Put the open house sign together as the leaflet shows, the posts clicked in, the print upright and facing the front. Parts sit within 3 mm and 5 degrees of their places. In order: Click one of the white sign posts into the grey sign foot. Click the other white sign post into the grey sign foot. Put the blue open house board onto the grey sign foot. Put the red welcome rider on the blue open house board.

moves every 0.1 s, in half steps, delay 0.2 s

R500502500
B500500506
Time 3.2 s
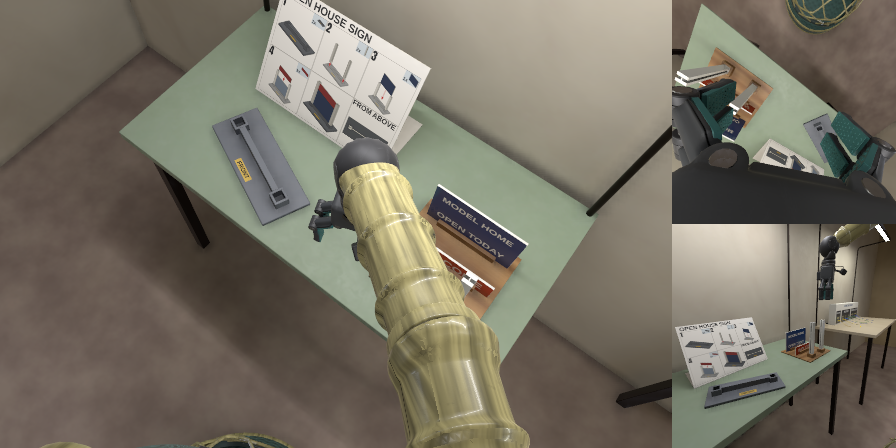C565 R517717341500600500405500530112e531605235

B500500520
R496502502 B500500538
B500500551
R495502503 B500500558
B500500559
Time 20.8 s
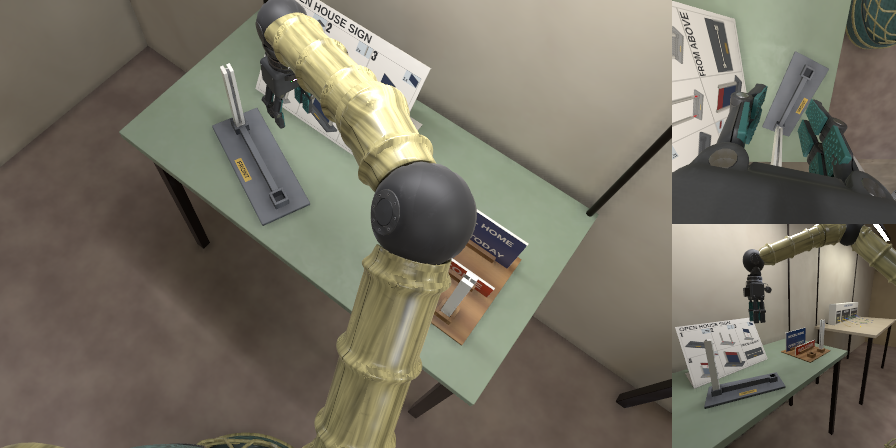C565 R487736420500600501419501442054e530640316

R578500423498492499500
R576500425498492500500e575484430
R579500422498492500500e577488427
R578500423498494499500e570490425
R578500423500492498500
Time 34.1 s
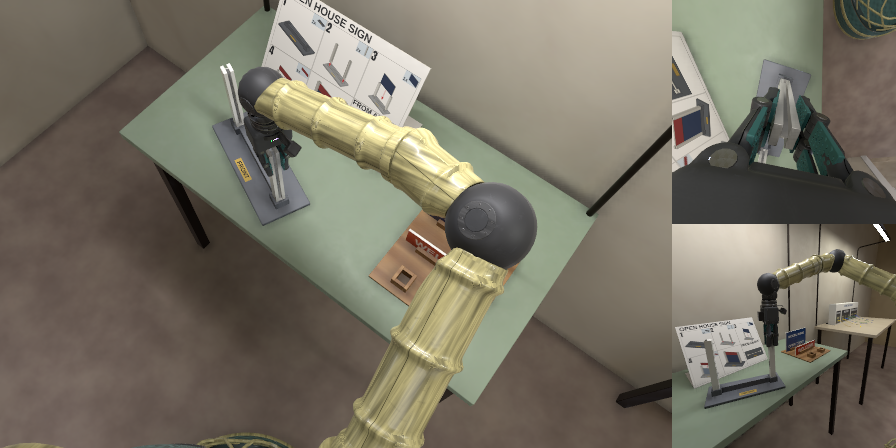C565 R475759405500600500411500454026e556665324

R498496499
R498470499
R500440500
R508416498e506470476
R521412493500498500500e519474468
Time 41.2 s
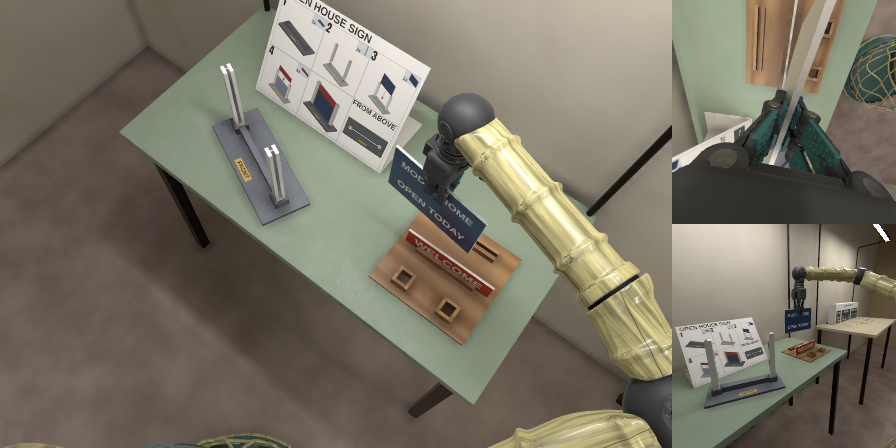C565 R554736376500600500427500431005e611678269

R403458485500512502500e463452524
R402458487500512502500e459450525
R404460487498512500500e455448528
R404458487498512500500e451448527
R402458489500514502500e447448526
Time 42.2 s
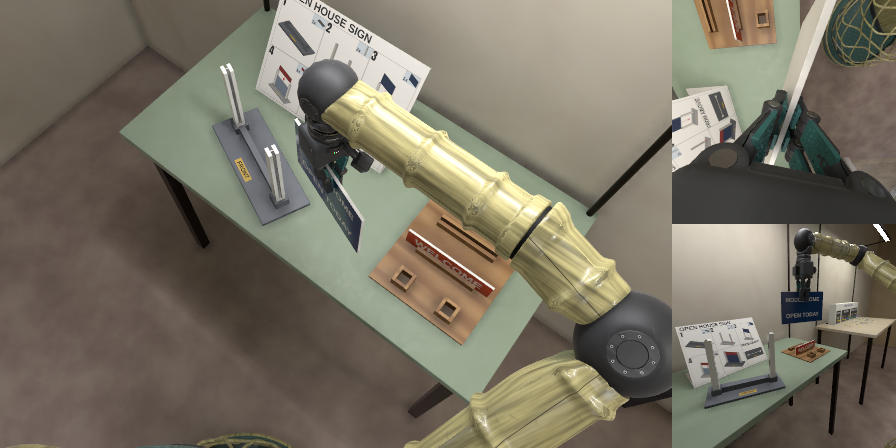C565 R501713371500600500413500450005e585651285

R438494583e426490566
R447500592e428500566
R450502595e426504566
R452502595e426508566
R452502595e423512565
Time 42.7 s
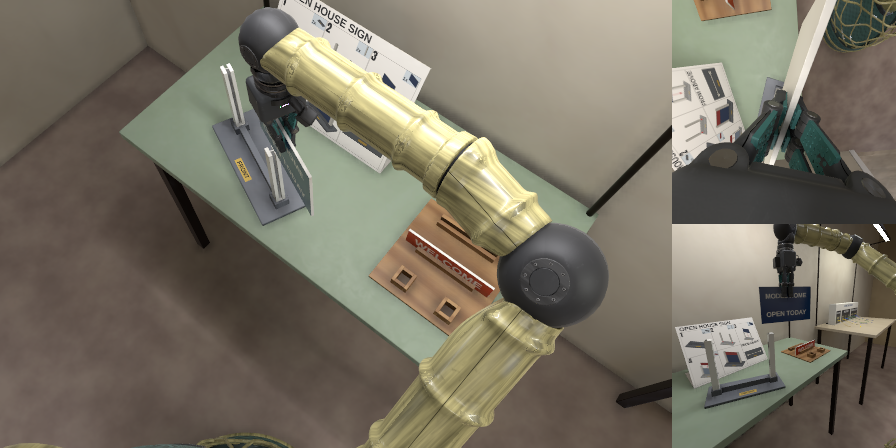C565 R482709391500600499412500453005e564647303

R452502595e421516563
R452504595e419522562
R453508592502500501500e416526560
R456514587e419532555
R468526568e441530544
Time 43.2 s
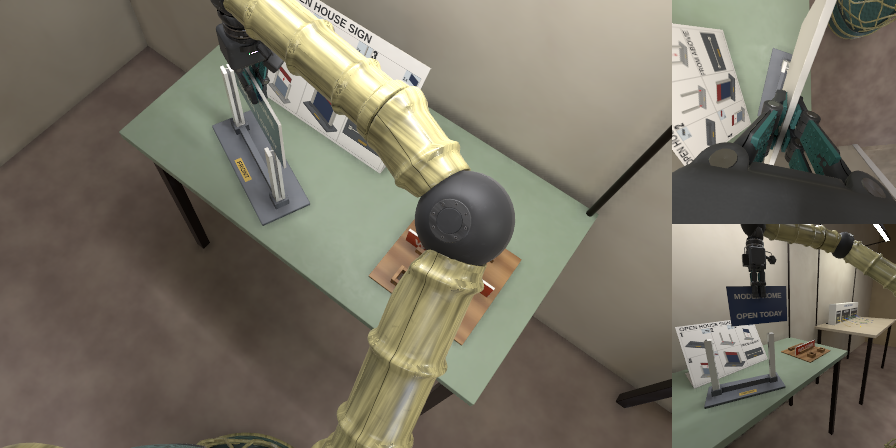C565 R468709417500600499412500453005e542651321

R482538542e468524529
R494534518
R501524506
R500514500
R500508500
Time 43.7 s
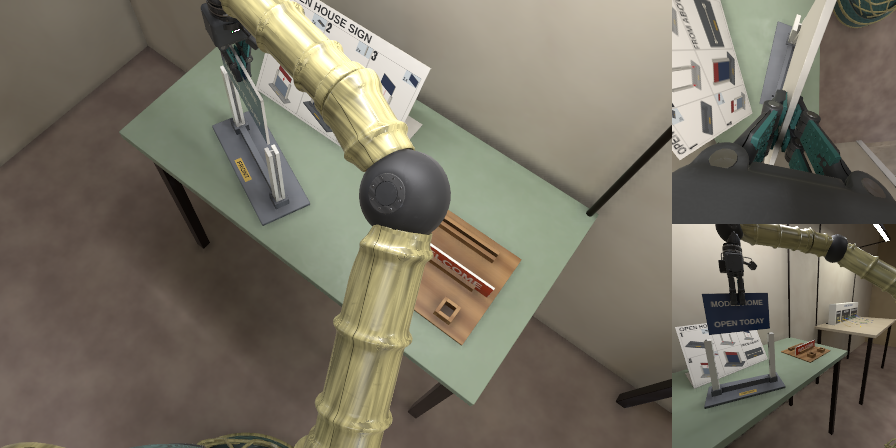C565 R460716432500600500412500453005e528659332

R500506500
hold
R500502500
hold
hold
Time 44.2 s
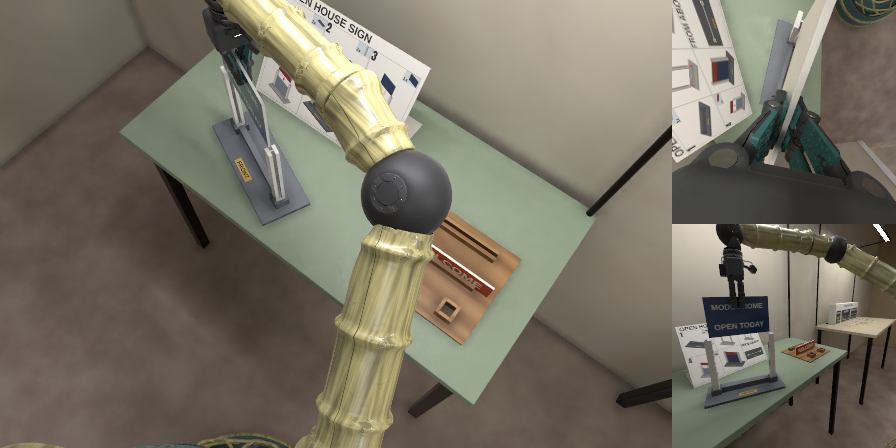C565 R460719432500600500412500453005e529659332

R500504500
R502506501
R502510501500502500500
R500510500
R500510500
R500510500
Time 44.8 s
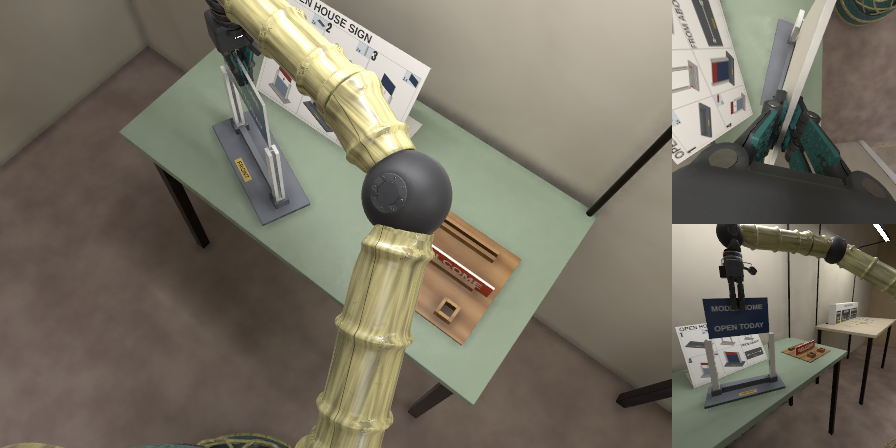C565 R461720432500600500411500454005e529660332

R500512500
R500512500
R500508498
R500504498
hold
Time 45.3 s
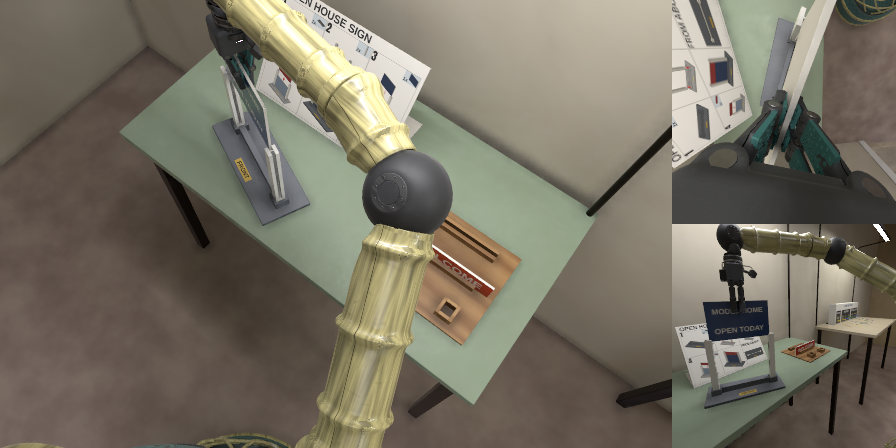C565 R461723432500600500411500454005e529660333

hold
R500526500
R500552500e508518508
R500572502e512526514
R500584502e510528514
R500588500e508528515
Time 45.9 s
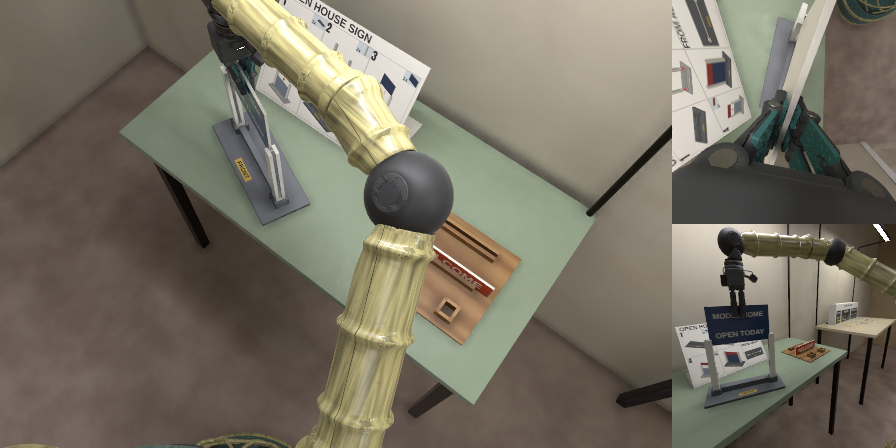C565 R461728432500600500411500454005e530662334

R500590500e508530515
R500590500e506530515
R500590500e504532516
R500584502e502532516
R500578502e500530515
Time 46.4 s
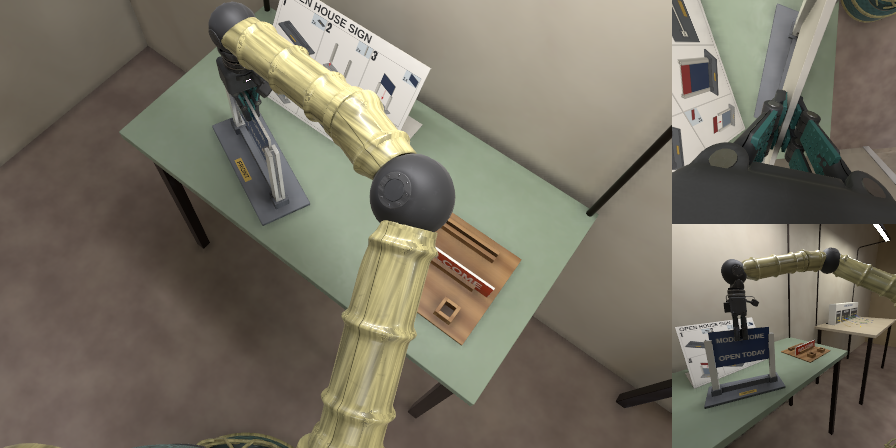C565 R461752432500600500411500454005e532671338

R500560502e499522511
R500540502e500514506
R500524502e499508504
R500516502e499506502
R500508502e499502502
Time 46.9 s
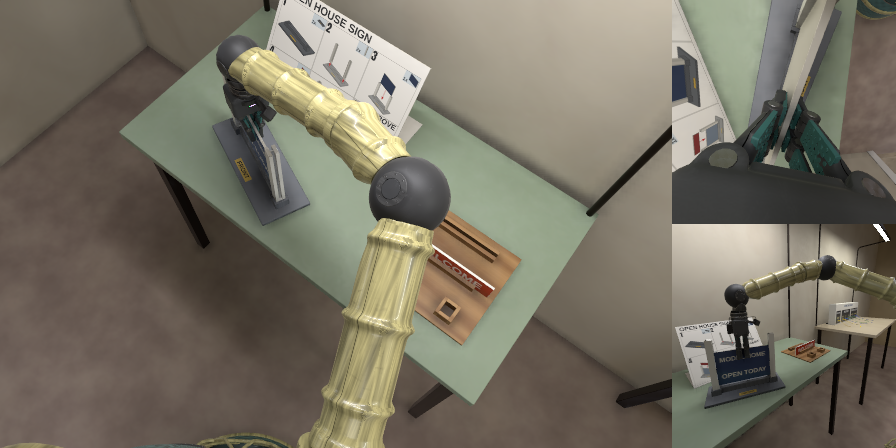C565 R461770432500600500411500453005e533678341

hold
hold
hold
R500502500
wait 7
R500502500500500500534
hold
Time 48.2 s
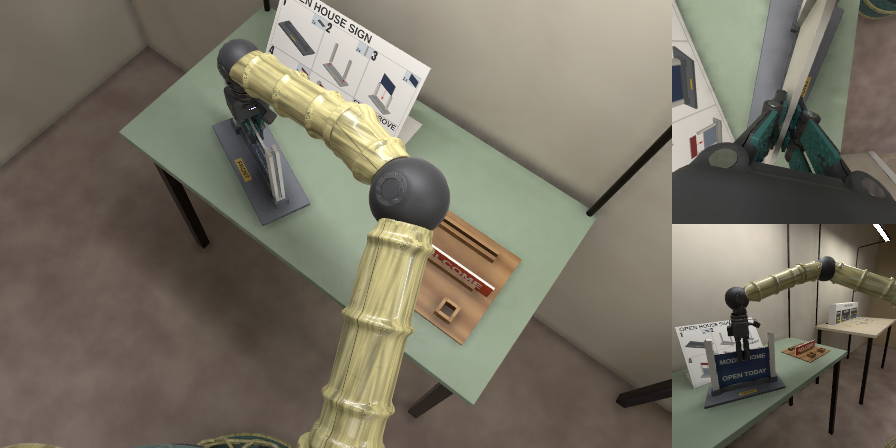C565 R461772432500600500411500453005e533679342

hold
hold
R500494500
R500472500
R500444500
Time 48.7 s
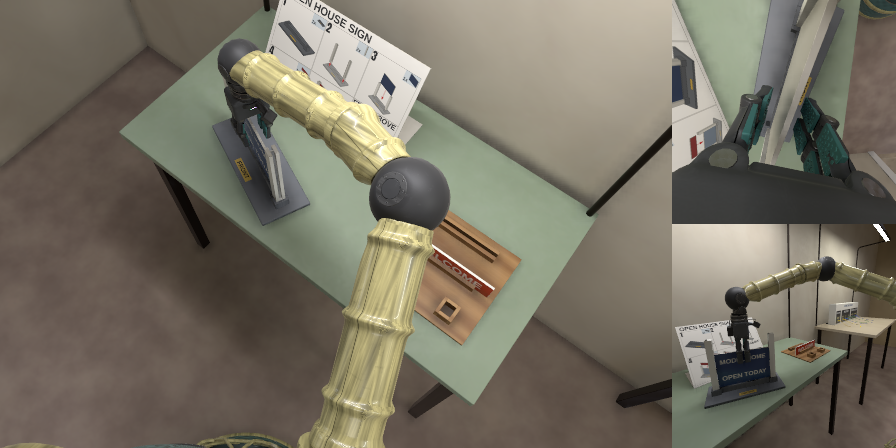C565 R461772432500600500411500453040e533679342

R498416499e498464484
R500400498e498460482
R505398497e499456478
R516402488e508454473
R542426471500496498500e538460464
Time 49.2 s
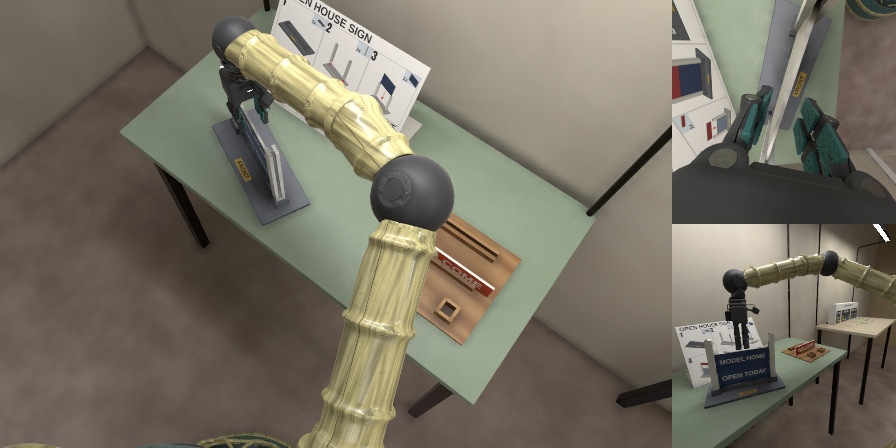C565 R461755432500600500411500454040e533672338

R569456456500494498500e567468456
R586482449498494500500e584478450
R592498446498494500500e590486447
R591506442500492500500e589492445
R591504442500492500500e588496441
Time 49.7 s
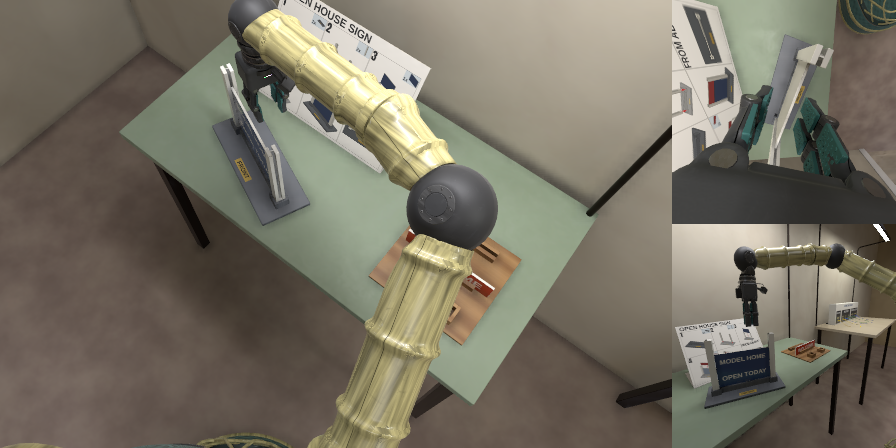C565 R472737425500600501413500451040e546662328

R593504442498492500500e584500440
R593508442498492499500e581504438
R593510442498492499500e581508438
R591514442498492499500e579512437
R589518445500492500500e575518436
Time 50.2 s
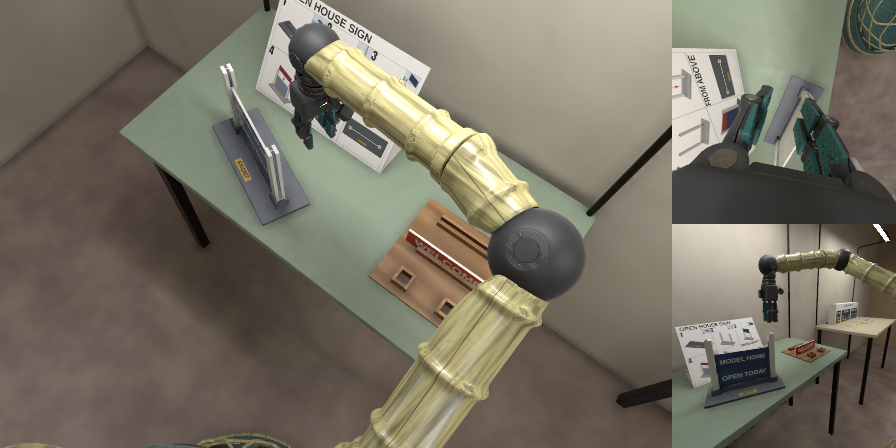C565 R497737410499600501417500445040e570662311

R589526445498492500500e574526434
R589530445498490499500e570530435
R587536445498490499500e566534436
R585540446500490498500e564538434
R582544449500490498500e560542435
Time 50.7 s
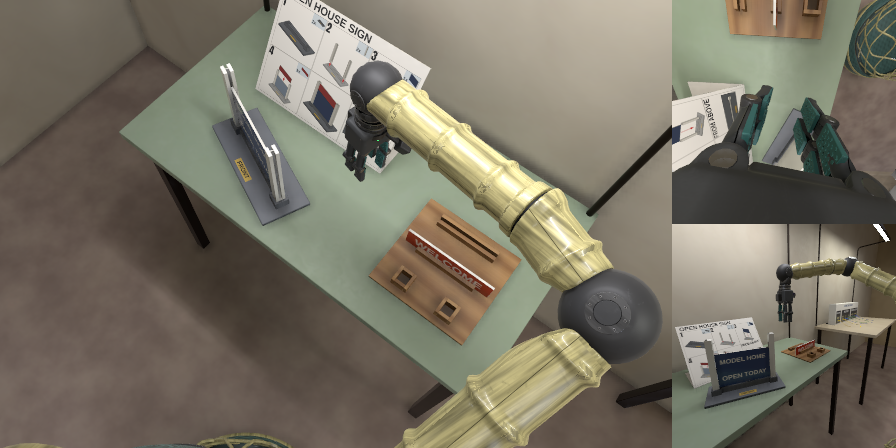C565 R525743392500600500422500437040e592668293

R580550449498490500500
R580554451498488500500
R580554451500488498500
R578556449500488498500e548558436
R574556450500488498500e546564435
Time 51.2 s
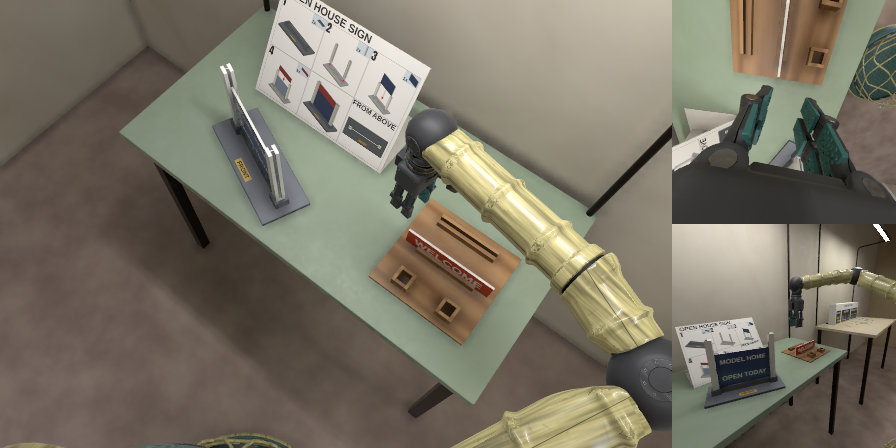C565 R548755378499600500429500430040e609681275

R573558453500490498500
R563558462500492500500
R548560469500494500500
R528560481500496498500
R516556490
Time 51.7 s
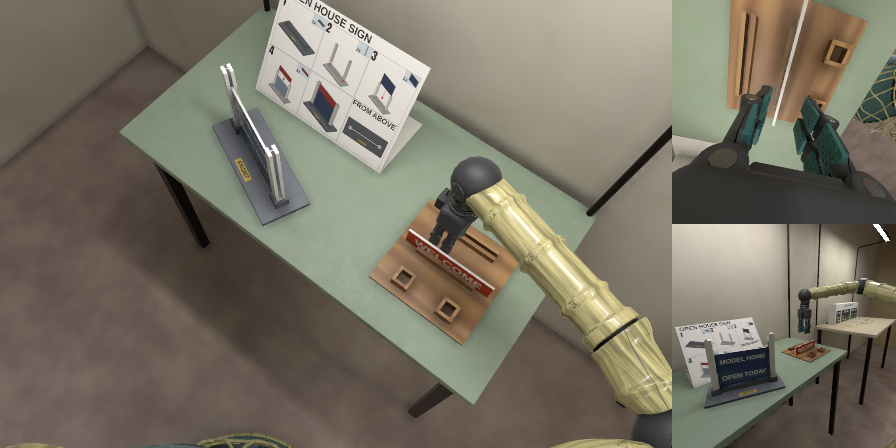C565 R569770366499600501437500423040e621698258

R507544496500498498500
R501536498
R500526498500500500500
R500516498
R498508500
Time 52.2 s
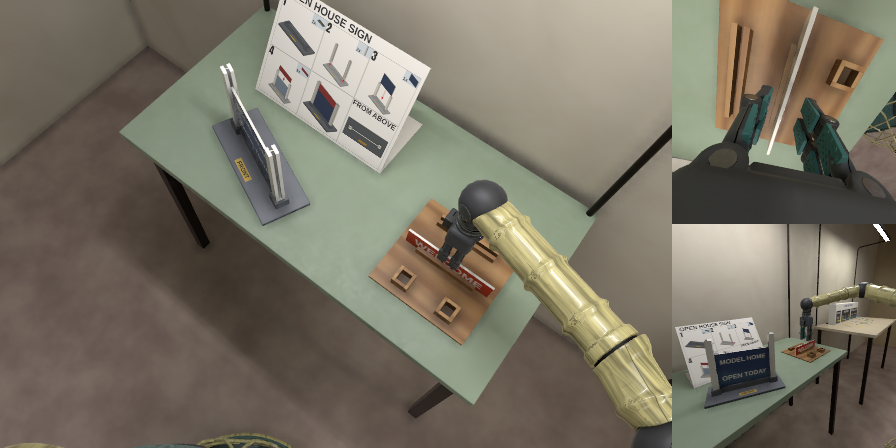C565 R574783363500600500439500421040e623703255

hold
R498500500
hold
R498504499500500500497
R498520499e501508504
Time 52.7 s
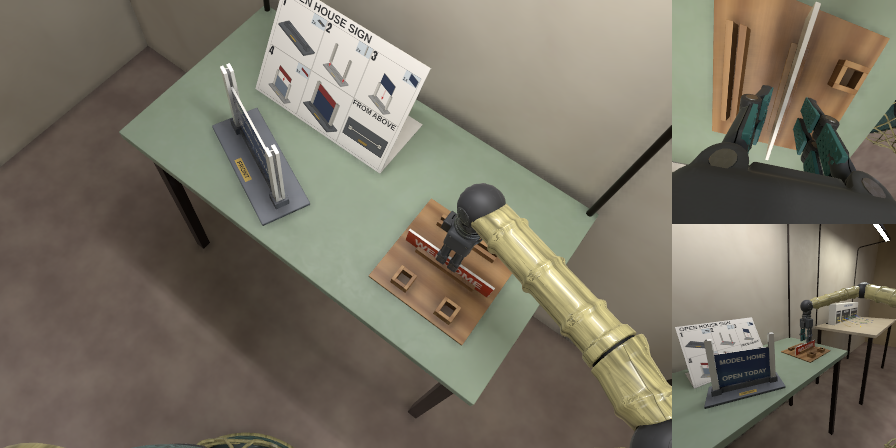C565 R574786362500600500438500421040e623703256

R496538501500500500483e501510506
R498548500e499508511
R498544500500500500497e499508511
R498532499
R498520500
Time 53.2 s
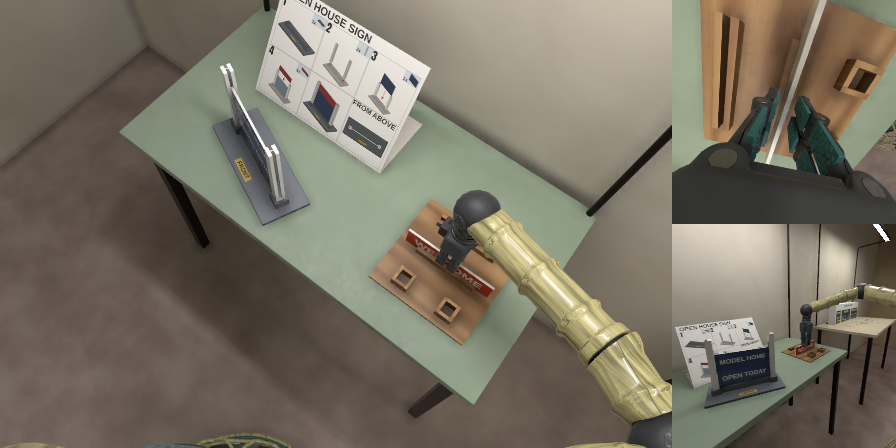C565 R573794362500600500439500421022e623705257

hold
R500504500
R500500498500500500478
R498500499
hold
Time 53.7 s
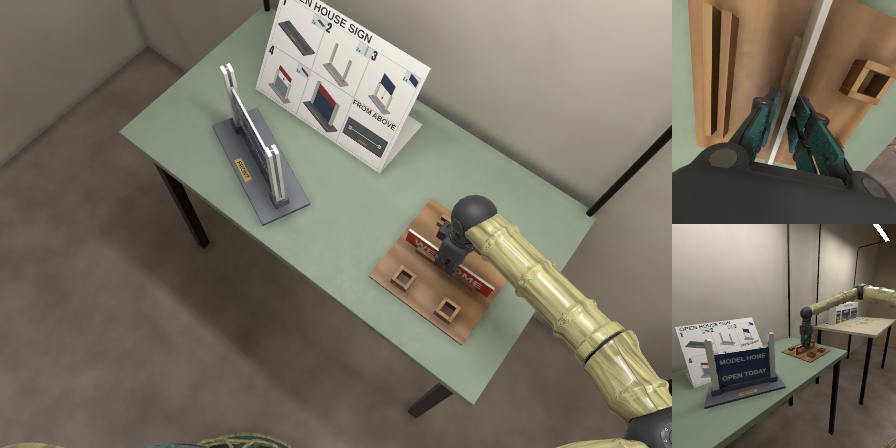C565 R573798363500600500439500421022e623706258

hold
R500496500
R500472500
R496444499
R485422500500502500500
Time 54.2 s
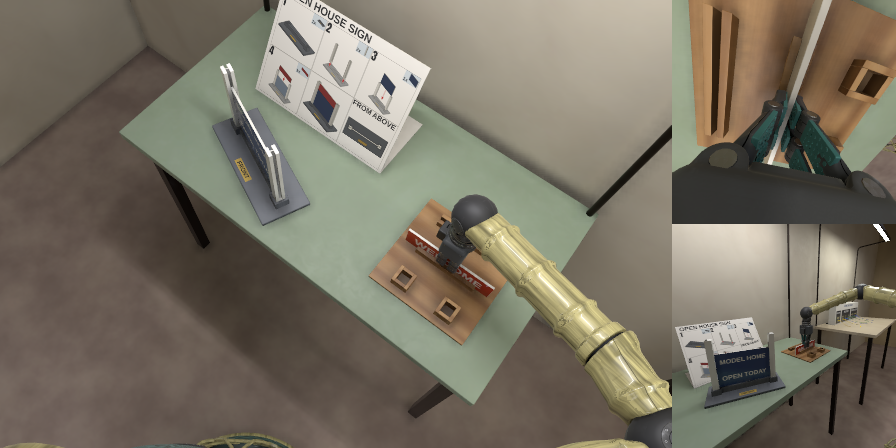C565 R573797362500600500439500421005e623706258

R471410501500504500500
R449414502498508499500e489464513
R427424506498510499500
R413434507500512500500
R409440506500514500500
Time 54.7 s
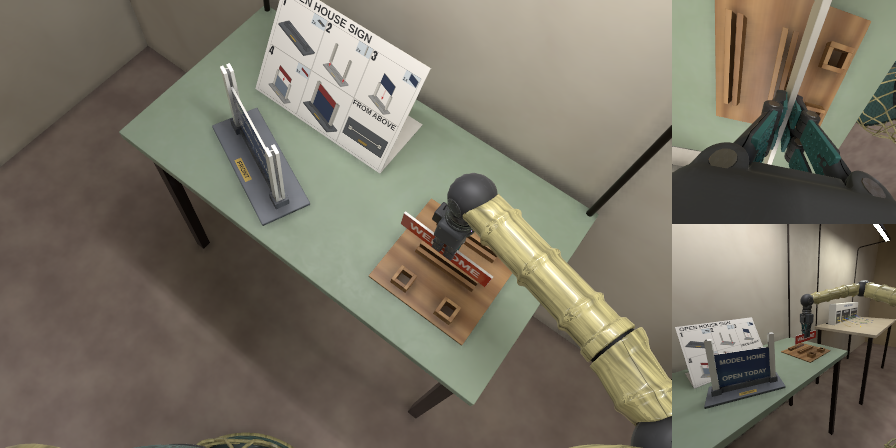C565 R565775363500600500435500424005e622700257

R407442507500514502500
R405444507499514502500e464444546
R405444507498514500500e462444545
R407444507500514500500e457440544
R407442507500514502500e454440540
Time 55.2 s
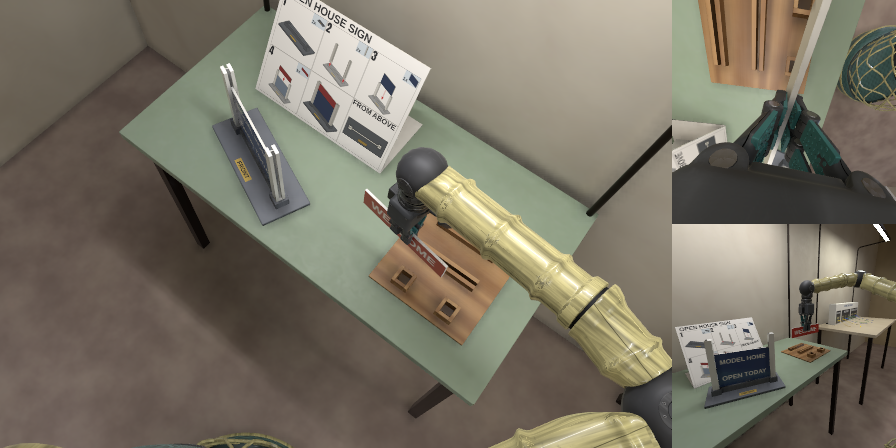C565 R540758365500600500426500433005e613684269

R405440507500514502500e449438542
R407444507500514500500e446440540
R407444509500514500500e444442539
R409446515499514502500e438444540
R407450523499512502500e433446546
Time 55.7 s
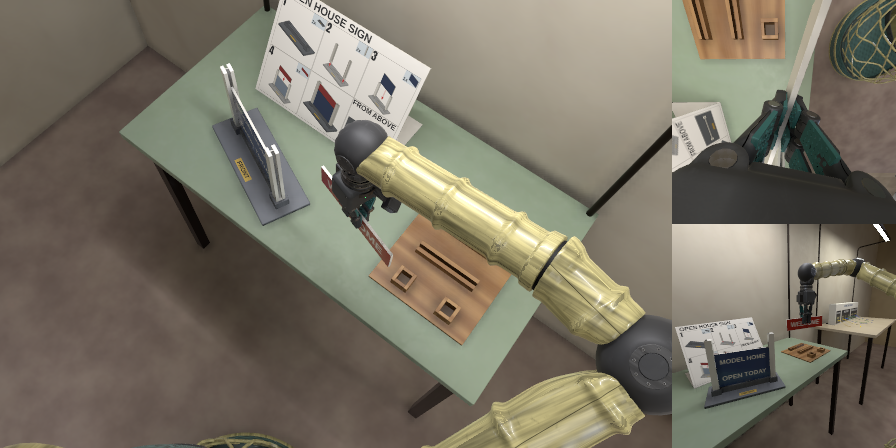C565 R517743366501600500418501443005e599667281

R411460541500510502500e429454553
R418468558500508500500e424464560
R428480574500506500500e423478565
R437490586e426488566
R443498595e428498567
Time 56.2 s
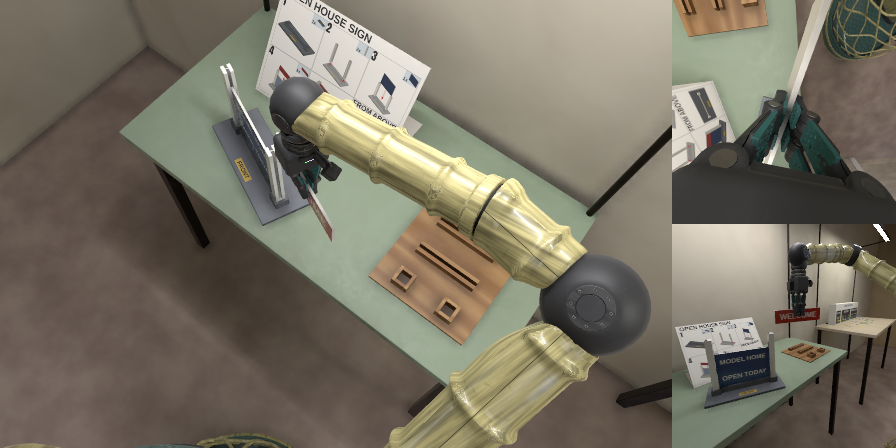C565 R491729378501600499412500453005e580654295

R448502598502500501500e428504566
R450504597e427510564
R452502597e425514562
R451502599e423518563
R450504597e421522561
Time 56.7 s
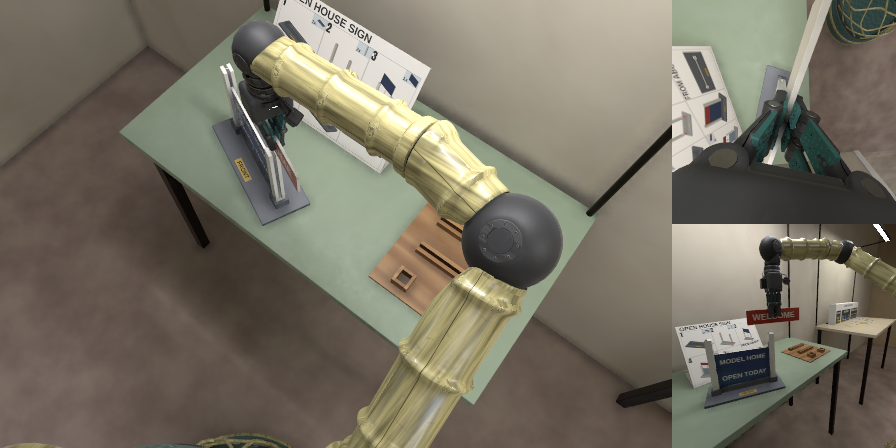C565 R475728403500600499411499453005e558654314

R452508595e418526558
R456516589e420532553
R469530567e444532541
R482540542
R494534518
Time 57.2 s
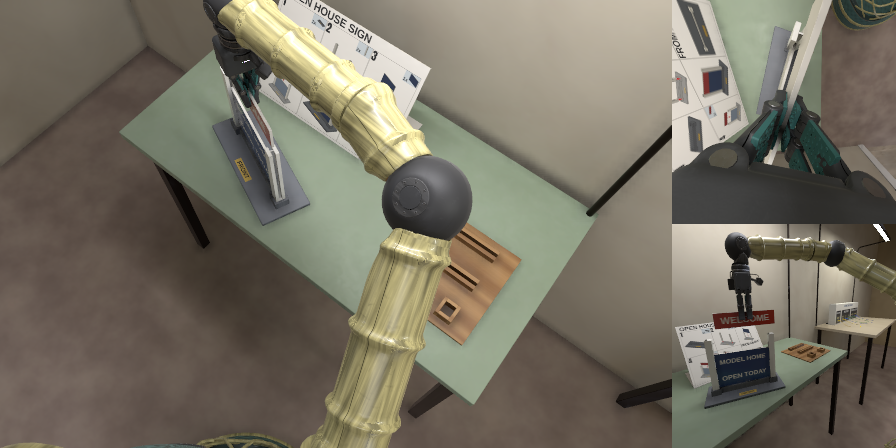C565 R462730428500600499411500454005e536662331

R501522504
R502514501
R502510501
R502508500
hold
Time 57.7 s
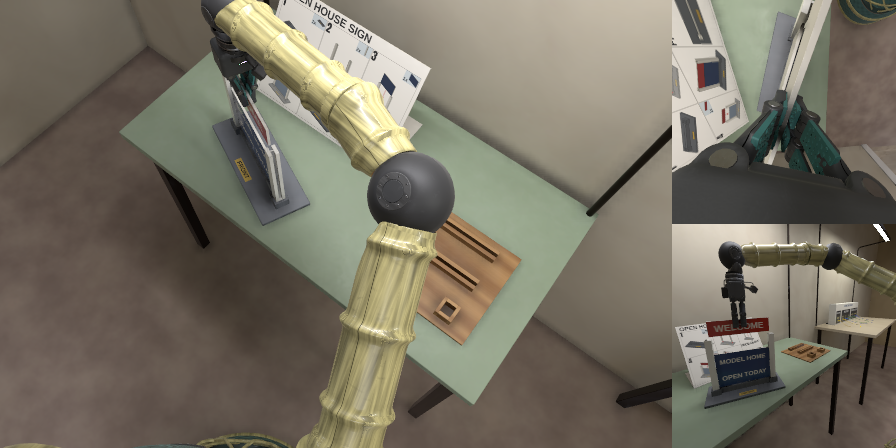C565 R460737432500600500412500453005e531666336

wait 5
R500502500
hold
hold
hold
R500504498
